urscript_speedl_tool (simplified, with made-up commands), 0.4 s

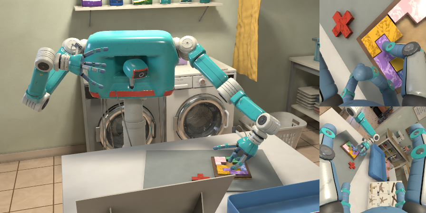R -221 323 1333, 98 19 11, 12 -8 -99, 126, tips 0 -73 123, 72 0 123, 0 72 123, -72 0 123. L 279 703 1265, -60 80 1, 2 0 100, 42, tips 0 28 123, 97 0 107, 0 -28 123, 17 0 79. Camera 765, 0 34 94, 100 1 0

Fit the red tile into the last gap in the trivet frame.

right: speedl(in_tool([0.000, 0.000, 0.000, 0.00, 0.00, 0.00]), a=5)
right: rq_move(0)
right: set_thumb([0.000, 0.000, 0.000])
right: set_index([0.000, 0.000, 0.000])
right: set_middle([0.000, 0.000, 0.000])
right: set_ring([0.000, 0.000, 0.000])
left: speedl(in_tool([0.077, -0.025, 0.029, 0.50, -0.02, -0.67]), a=5)
left: rq_move(169)
left: set_thumb([0.000, 0.000, 0.000])
left: set_index([0.000, 0.000, 0.000])
left: set_middle([0.000, 0.000, 0.000])
left: set_ring([0.000, 0.000, 0.000])
